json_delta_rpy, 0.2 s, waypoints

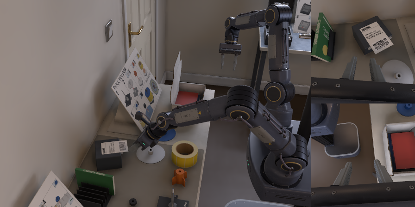R 290 -444 218, 1 53 -85, 100 -3 0, 50. L 653 166 153, 63 -11 -76, -22 -97 -4, 29. Base. Camera 373 1238 1141, 14 -81 -57, -98 -17 0

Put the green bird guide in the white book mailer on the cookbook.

{"right": {"position": {"x": 0.0, "y": 0.1, "z": 0.0}, "rotation": {"roll": -0.1, "pitch": 0.0, "yaw": 0.0}}, "left": {"position": {"x": 31.3, "y": 56.6, "z": 1.0}, "rotation": {"roll": -1.3, "pitch": -1.2, "yaw": 2.5}}, "base": {"forward": 0.0, "left": 0.1, "turn_left": 0.0}}
